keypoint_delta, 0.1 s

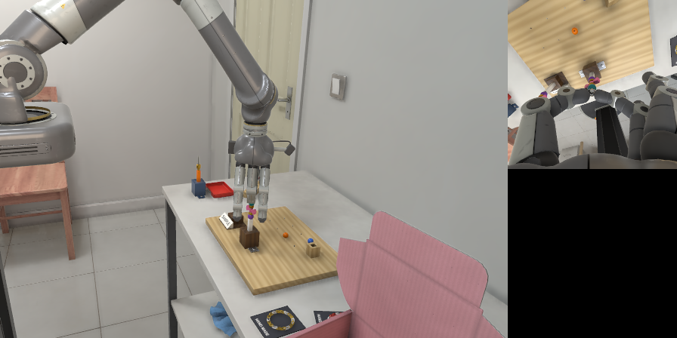R 17 441 968, 0 100 0, -4 0 -100, 7, tips 0 -17 158, 30 94 176, 0 13 160, -30 95 176. Base. Camera 602, 2 35 94, 100 -5 0

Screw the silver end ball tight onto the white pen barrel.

R500501500507500492491500510t500506497i500500500m500491495r500500500 B500500500
